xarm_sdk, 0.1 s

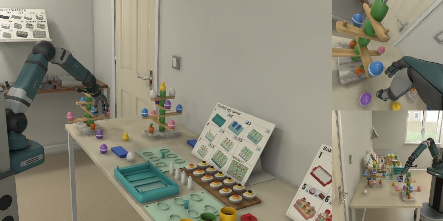R 676 63 146, 0 0 -100, 100 7 0, 50, tips 15 14 125, 21 79 126, 4 79 125. Base. Camera -874 -1319 745, 82 50 -27, 53 -85 3
arm.set_servo_cartesian([675.6, 62.5, 146.2, 179.9, -0.3, 94.0])
arm.set_gripper_position(440)
arm.move_thumb(14.5, 14.3, 124.8)
arm.move_index(21.4, 79.2, 126.0)
arm.move_middle(4.5, 78.8, 125.4)
base.move(0.0, 0.0, 0.0)

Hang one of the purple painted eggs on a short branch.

arm.set_servo_cartesian([661.8, 50.8, 101.2, 180.0, -0.2, 93.4])
arm.set_gripper_position(442)
arm.move_thumb(14.6, 14.1, 124.8)
arm.move_index(21.3, 79.0, 125.9)
arm.move_middle(4.5, 79.0, 125.4)
